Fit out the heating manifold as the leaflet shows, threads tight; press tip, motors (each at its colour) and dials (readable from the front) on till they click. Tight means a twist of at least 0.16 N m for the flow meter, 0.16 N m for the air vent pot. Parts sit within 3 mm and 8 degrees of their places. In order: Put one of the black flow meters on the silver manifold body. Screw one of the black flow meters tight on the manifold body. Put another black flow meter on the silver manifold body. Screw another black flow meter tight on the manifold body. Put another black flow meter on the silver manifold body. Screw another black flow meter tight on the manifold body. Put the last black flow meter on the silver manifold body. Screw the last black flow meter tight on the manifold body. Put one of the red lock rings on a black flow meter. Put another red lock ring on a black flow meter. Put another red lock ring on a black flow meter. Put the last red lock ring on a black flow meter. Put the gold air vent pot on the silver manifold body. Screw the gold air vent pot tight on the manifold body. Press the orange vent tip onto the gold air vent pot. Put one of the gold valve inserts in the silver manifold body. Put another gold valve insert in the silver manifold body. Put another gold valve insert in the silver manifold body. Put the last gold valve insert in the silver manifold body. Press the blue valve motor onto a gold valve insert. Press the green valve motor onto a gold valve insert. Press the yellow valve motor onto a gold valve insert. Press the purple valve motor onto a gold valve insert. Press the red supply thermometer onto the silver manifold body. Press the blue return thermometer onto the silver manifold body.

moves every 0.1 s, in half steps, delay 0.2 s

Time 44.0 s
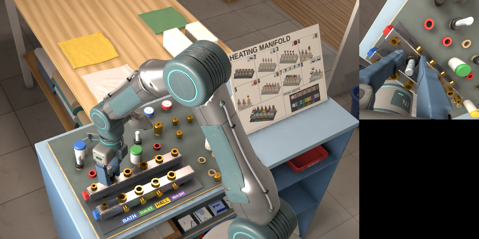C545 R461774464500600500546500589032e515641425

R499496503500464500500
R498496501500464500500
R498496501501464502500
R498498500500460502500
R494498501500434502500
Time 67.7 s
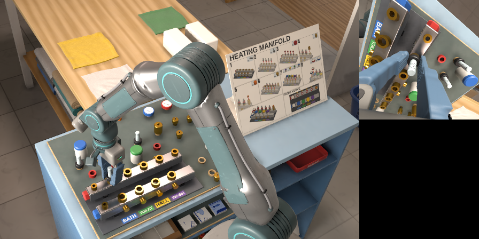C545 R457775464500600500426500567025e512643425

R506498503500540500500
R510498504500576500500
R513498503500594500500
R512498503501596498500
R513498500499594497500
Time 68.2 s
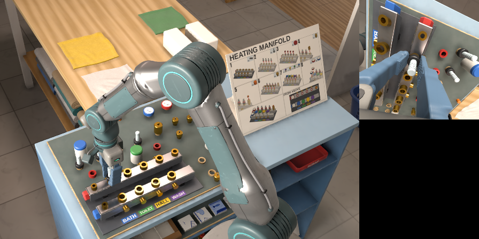C545 R458775464499600500457500590025e513642426

R512498498498590498500
R510496498500570498500
R506496501500546498500
R504496501499522498500
R503496501500508500500
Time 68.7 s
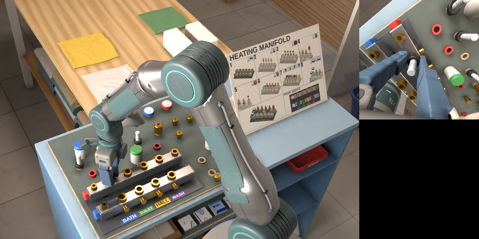C545 R461775464500600500532500595025e514642425

hold
hold
R502498499500500500500
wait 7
R502498499500500500515
R502498499500500500509
hold
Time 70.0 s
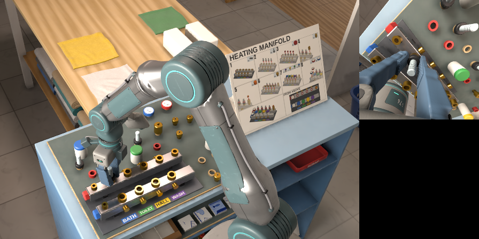C545 R461775464500600500538500592025e514642425

hold
hold
hold
R503494503
R505490507
R504472505
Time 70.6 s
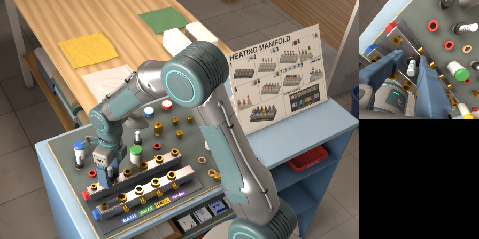C545 R461775464500600500538500592034e514642425

R503450501501498502500
R499434503501486502500
R497432508500468500505
R491456516498440501500
R486482523498414501500
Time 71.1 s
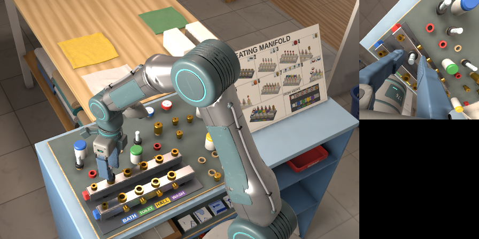C545 R461762466500600500527500596034e520638422

R484498527500400500497
R483500527500394500500
R483498527500390502500
R483496527501390503500
R482498527500390503500
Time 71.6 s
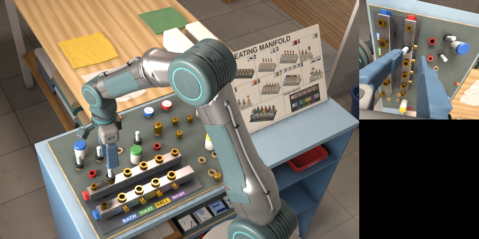C545 R456760473500600499439501579036e517641426

R481498527501390502500
R481498528501390502500
R483498528499390502500
R482498528498392502500
R482500528500392502500
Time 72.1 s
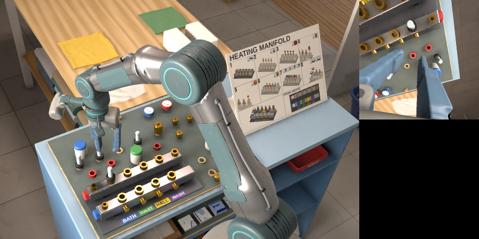C545 R451760480500600500400500497036e513644429

R483516526501394503500
R486534524502400501500
R488546519500424500500
R494548512500450500500
R499532505501476502500
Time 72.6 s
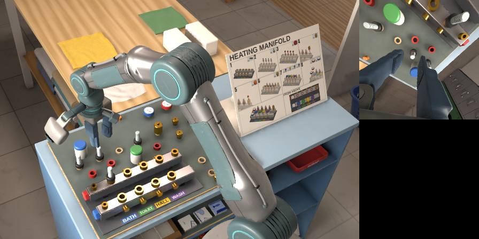C545 R445767488500600500451500413036e507651436

hold
R504498498
hold
hold
hold
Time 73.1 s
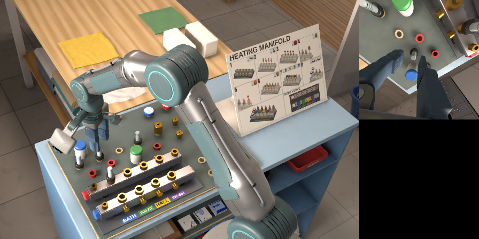C545 R445772488500600500460500408036e505653438

R501504497
R501514497
R501530497
R502544499
R504552498
R504548498
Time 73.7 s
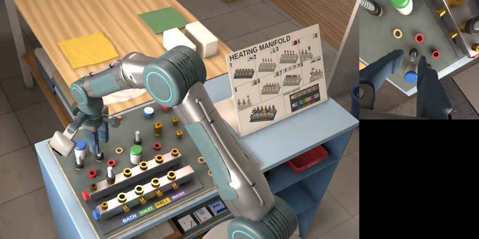C545 R444777488500600500460500408036e503656440

R504534500500500500500
R505518502
R503506503
R503500501
hold
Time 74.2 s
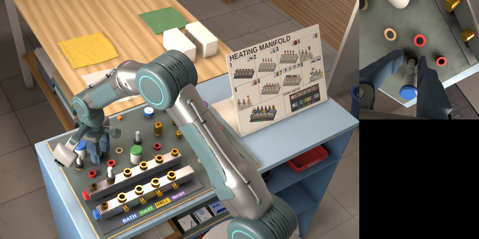C545 R445787489500600500460500408036e500660442

R502498499500500500482
hold
hold
hold
hold
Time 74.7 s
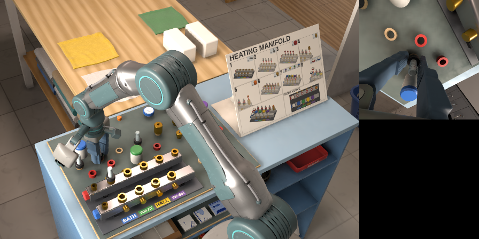C545 R444787489500600500460500408025e500661442

hold
R504476498500498500504
R506452495500494500500
R515426489499478503500
R527416482498454501500
R544436474500426500500
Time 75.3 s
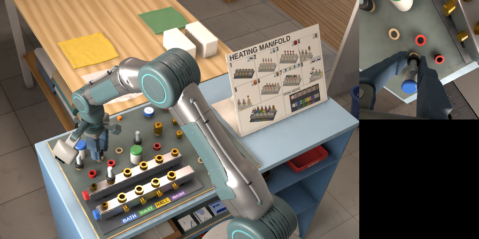C545 R446779488500600500467500405025e504655439

R556468466500406498500
R559488462500398498500
R561494461500394500500
R562496459498392499500
R561496459498394499500
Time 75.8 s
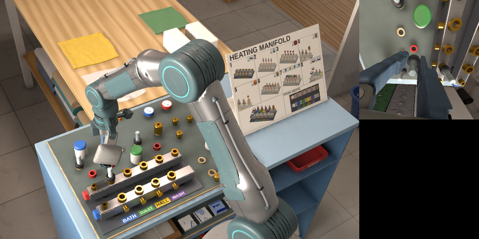C545 R457770480499600500541501409025e513646432

R559498461500398500500
R554498465500406500500
R541498474502430499500
R526500482499456498500
R513502490500478498500
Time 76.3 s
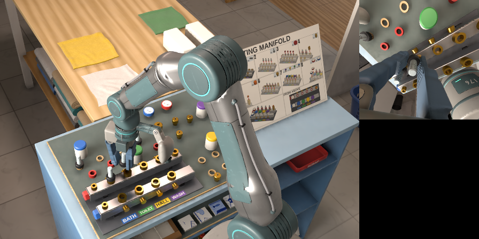C545 R473770469499600500599501484025e523637425

hold
hold
hold
R502498500
R504504500
R504508498
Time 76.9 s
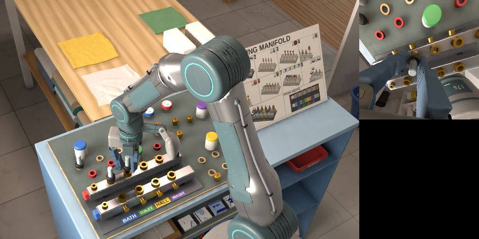C545 R475770468500600500600500494025e523637425

R502508498
R502508498
R502508500
R502506500
hold
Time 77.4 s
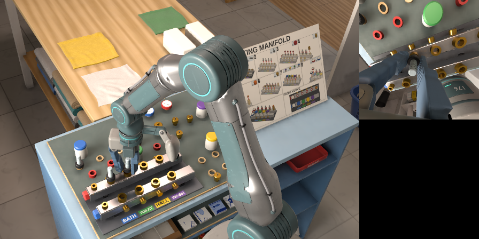C545 R475773468500600500600500494025e522638426

R504502498
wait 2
R504498494500542500500
R501498490500586500500
R498496488500602500500
R496496491500602500500
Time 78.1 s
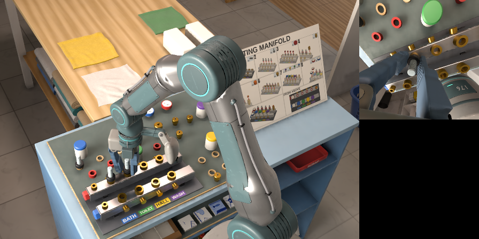C545 R474774468500600500598500482025e522638426

R494496492500602500500
R493496493500602500500
R493496496499602502500
R492496499499602502500
R492496500500602500500
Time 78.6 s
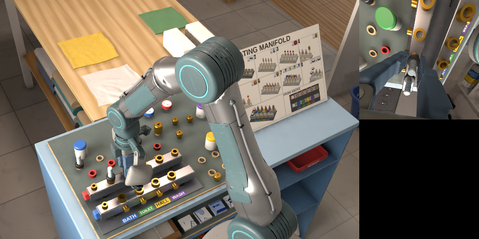C545 R472774466501600500531500405025e521638425

R492496504502602500500
R493496505502602500500
R494496507503602501500
R496496509503602501500
R498496510501602499500
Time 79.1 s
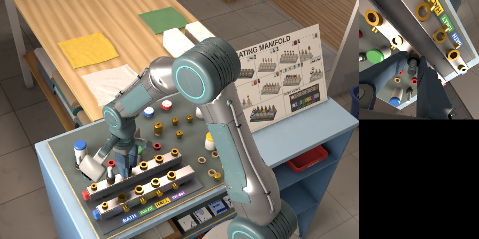C545 R469774466500600499439500421025e519639426

R501496513503602500500
R503496512503602499500
R506496512502602498500
R508496512502602498500
R510496510502602498500
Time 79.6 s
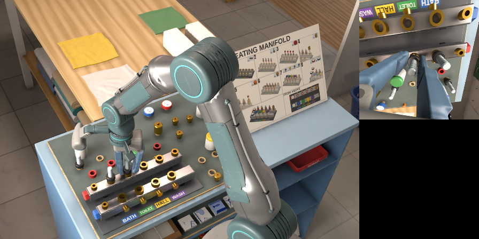C545 R468774469499600499400499506025e519640427

R512496510501602497500
R514496508501602497500
R515496505499600496500
R515496503498600496500
R517496501499602497500
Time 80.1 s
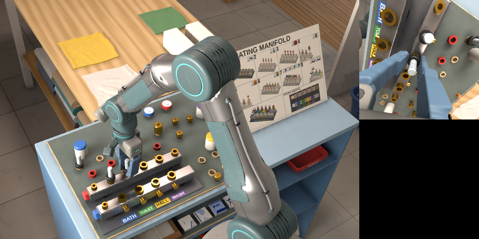C545 R470774472498600500449499586025e520640428

R517496498499602498500
R516496497498598496500
R514496496498580498500
R511496496499556498515
R508496498499530498507
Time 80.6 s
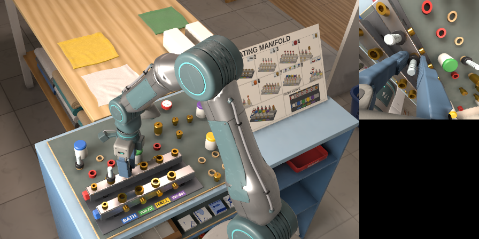C545 R472774472499600500532500595025e521639428

hold
hold
R504498499500496500500
R502498499500484500500
R498498501500470500500
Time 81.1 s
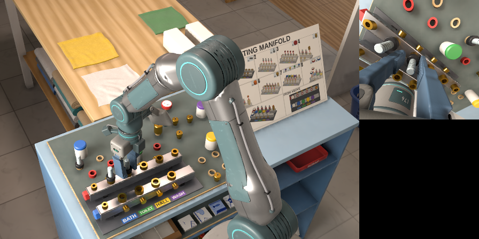C545 R474774472500600500557500582032e521639428

R497498502500464500500
R499498503500464500500
R499498503500464500500
R497498503500458500500
R492498502501432502500
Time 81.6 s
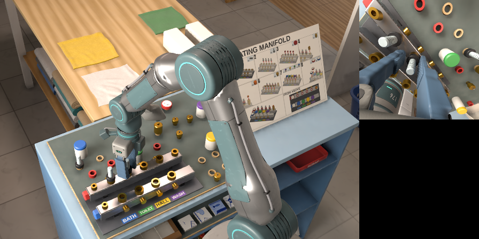C545 R473774472500600500531500595032e521640428

R489498498498406502500
R490496496500394502500
R489498494500392500500
R490498492500392500500
R490498489499392502500
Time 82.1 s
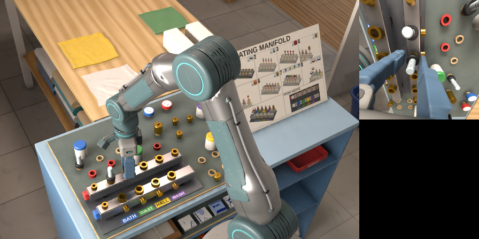C545 R470774472500600500455500589032e519641428

R493496487500390503500
R497496485499390503500
R500498485498392501500
R502498486498392500500
R504498486500392502500
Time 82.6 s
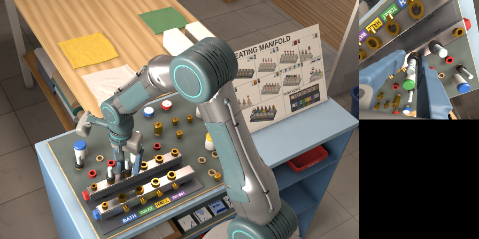C545 R468774470500600500401500517032e518640427

R510498486500392502500
R510496487499392502500
R512496491500392500500
R515498492500392500500
R517498493498392501500
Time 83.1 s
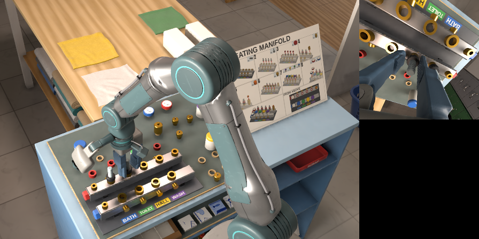C545 R469774466499600500443500418032e520639425

R516498497498390501500
R516498500500390500500
R516498504500392500500
R515496505500392500500
R514498508500392500500
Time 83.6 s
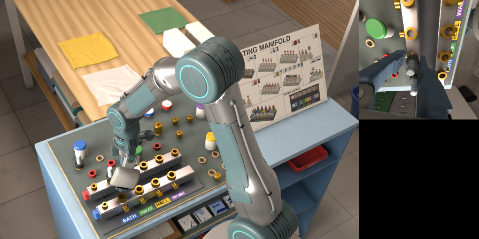C545 R473774465499600500542500409032e522638425

R512498511500392500500
R508498511500390500500
R506498513503390501500
R503498514502392502500
R500496512500396500500
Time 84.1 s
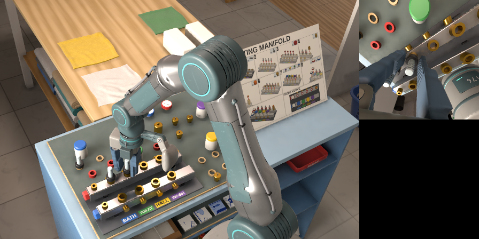C545 R475774468500600499599500490032e522638426

R496498507500416500500
R496498505502442501486
R499498502502470501500
hold
R503498500500500500500
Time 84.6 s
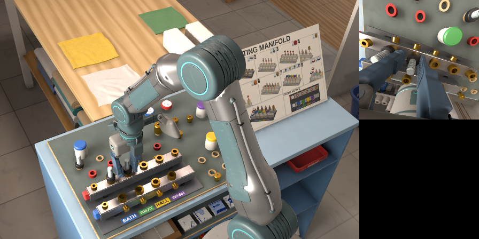C545 R474774471500600500579500562032e522639427

hold
hold
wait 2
R507496495500548500500
R507498491500594500500
R505498487500610500500
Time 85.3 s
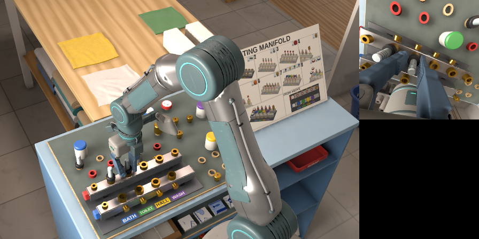C545 R474774470500600500580500560025e522639427

R504498489500610500500
R502498488498610500500
R499498488498610500500
R497498490500610500500
R495498491500610500504
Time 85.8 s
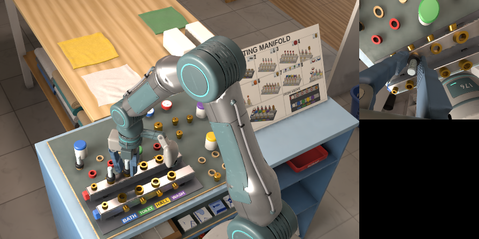C545 R474774467500600500593500463025e522638425

R495498494498612501500
R492498497499612502500
R492498498500610500500
R494498500500610500500
R494498504500610500500
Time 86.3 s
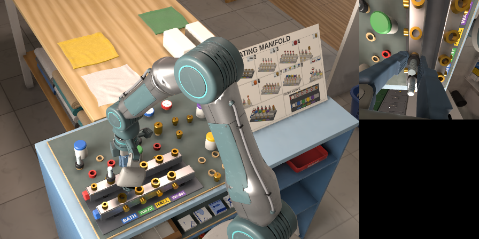C545 R471774466500600500516500401025e520639425

R495498505500612500500
R497498508500612500500
R498498508500610500500
R499498510500610500500
R502498511503610499500
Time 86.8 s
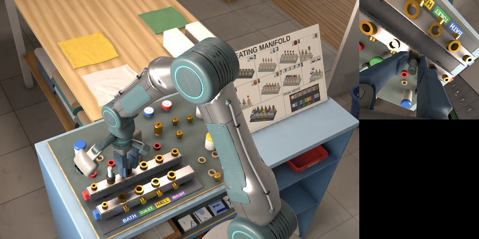C545 R469774467500600499423500436025e519640426

R505498510503610499500
R506498511500610498500
R508498510500610498500
R511498510501610498500
R512498507501610497500
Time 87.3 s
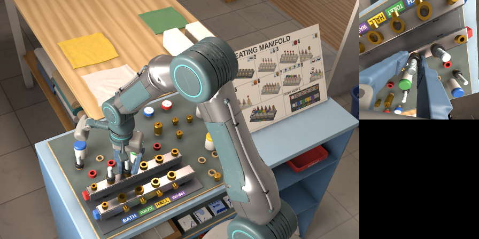C545 R468774470499600499406500534025e519640428

R514498504500608497500
R516498503500608497500
R515498501499608497500
R515498498499608496500
R514498497498604496500
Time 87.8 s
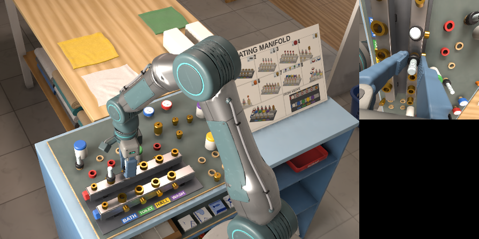C545 R471774472498600500472500596025e520640428

R512498496498584498500
R509496497499560498515
R508496498499532498507
hold
R503498501
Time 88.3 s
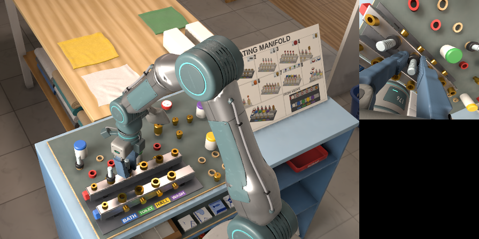C545 R473774471500600501555500583026e521639428

R500498500498492501500
R497498502498454501500
R493498507500412500500
R489498505501392502500
R488498501501390502500
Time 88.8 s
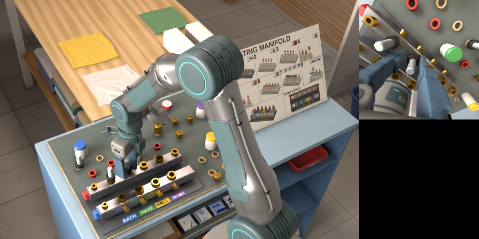C545 R473774472500600499536501593032e520640429

R488498497500392502500
R489498494500392502500
R490496492499392502500
R490496489500390500500
R493498487501390501500
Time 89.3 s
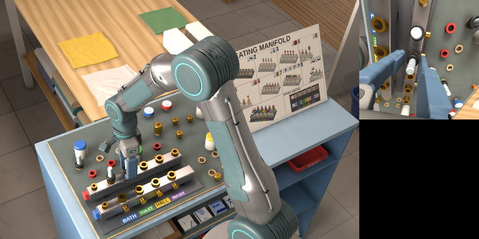C545 R470774472500600500438500578032e519641428

R496498486499392503500
R500496485499392503500
R503498485498392500500
R504498484498392500500
R508498485500392502500
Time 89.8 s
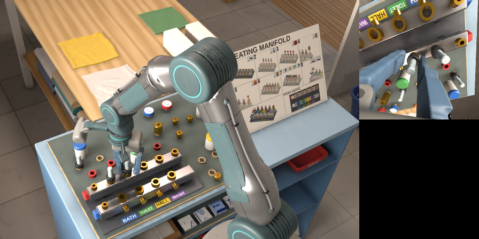C545 R468774469500600500401500486032e518640427

R510496487499392502500
R513496490499392502500
R515498492500392500500
R516498496500392500500
R516498497500390500500
